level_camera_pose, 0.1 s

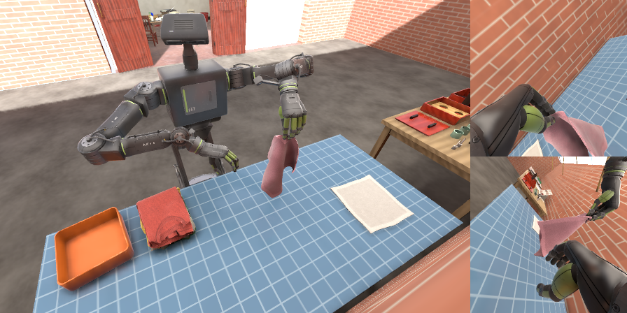R -34 620 597, 34 90 -28, 94 -31 16, 50, tips 15 14 124, 21 79 126, 4 79 125, -12 80 121, -28 82 110. L 175 446 595, 2 97 -25, -8 25 96, 0, tips 12 -38 125, 20 -52 126, 3 -55 127, -13 -47 122, -27 -49 109. Base. Camera 1607, 0 68 74, 100 0 0
R492655399534590472594469516050t500500500i500500500m500500500r500500500l500500500 L544612399502597475492525596000t500500500i500500500m500500500r500500500l500500500 B500500500

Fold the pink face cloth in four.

R494652405530587460595475517050r500501500 L544611399502597475492525596000t507466484i499519491m501512494
